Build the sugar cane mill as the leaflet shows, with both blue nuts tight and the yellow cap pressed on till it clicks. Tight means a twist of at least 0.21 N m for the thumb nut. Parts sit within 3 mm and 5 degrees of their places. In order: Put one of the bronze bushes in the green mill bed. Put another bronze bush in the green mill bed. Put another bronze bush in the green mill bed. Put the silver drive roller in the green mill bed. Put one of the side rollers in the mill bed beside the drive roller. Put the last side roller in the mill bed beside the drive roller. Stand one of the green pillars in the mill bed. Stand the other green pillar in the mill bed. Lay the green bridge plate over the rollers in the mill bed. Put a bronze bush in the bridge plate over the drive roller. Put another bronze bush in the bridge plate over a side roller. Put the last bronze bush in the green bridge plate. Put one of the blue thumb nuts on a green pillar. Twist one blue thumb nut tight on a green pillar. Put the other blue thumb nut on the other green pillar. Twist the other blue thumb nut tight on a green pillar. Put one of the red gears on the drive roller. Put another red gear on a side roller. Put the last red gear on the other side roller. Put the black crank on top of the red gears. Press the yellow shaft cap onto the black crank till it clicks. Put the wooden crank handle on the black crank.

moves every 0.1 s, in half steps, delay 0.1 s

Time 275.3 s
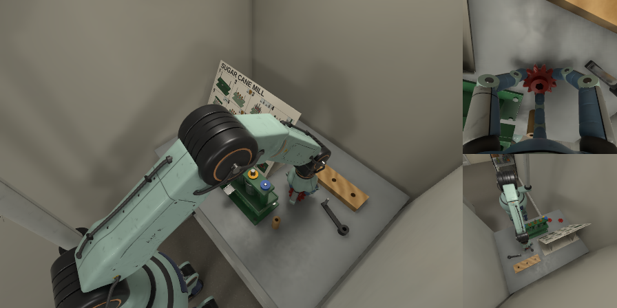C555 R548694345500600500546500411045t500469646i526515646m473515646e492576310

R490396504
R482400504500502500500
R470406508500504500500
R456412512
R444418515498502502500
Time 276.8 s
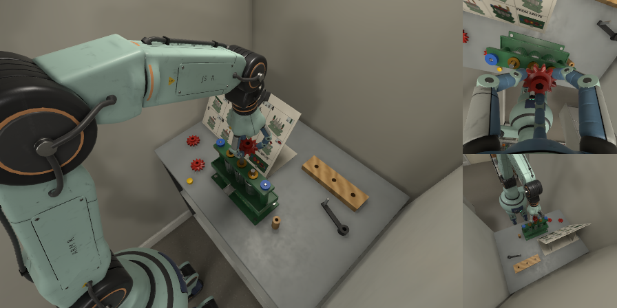C555 R504633353502600501538500408045t500469646i527515646m474515645e450539293

R486520502
R498518500
R498506500500500502500
R498500500
hold
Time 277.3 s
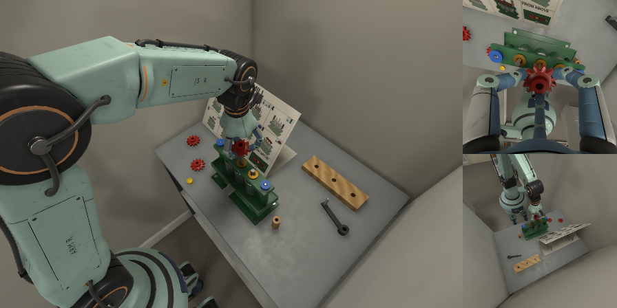C555 R500636354501600501538500408045t500469646i527515646m474515645e448539293

hold
R502504498
R502508496
R500510496500500502500
R500510498
R502510500i484491494m514491494
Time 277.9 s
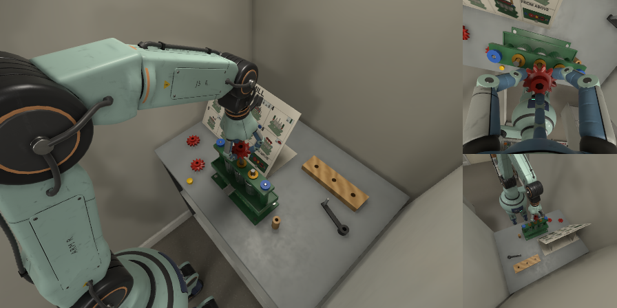C555 R500638353501600501538500408045t500469646i527515646m474515645e449539293

R502510500
R500510498
R500510498
R500510500
R500510500
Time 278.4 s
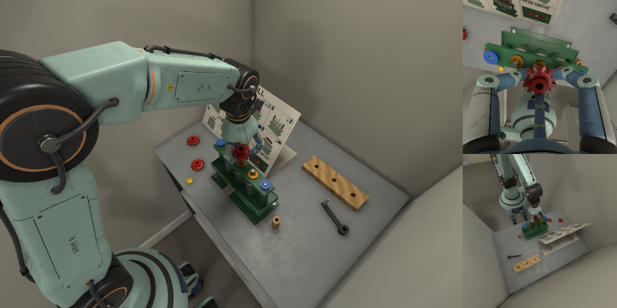C555 R500641353500600501538500408045t500469646i526515646m473515645e450539294

R498510500
R498510500
R500510500
R500510500
R500510500
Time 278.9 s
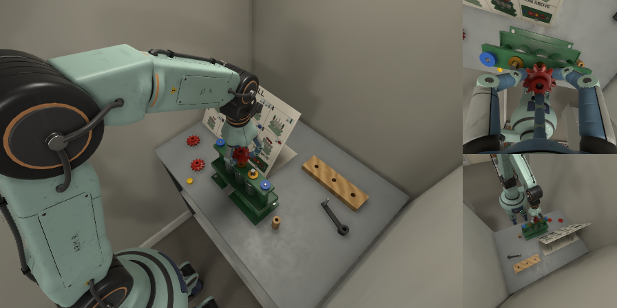C555 R500644353500600500538500408045t500469646i526515646m473515645e450540295

R500510500
R500510500
R500510500
R500510500
R500510498
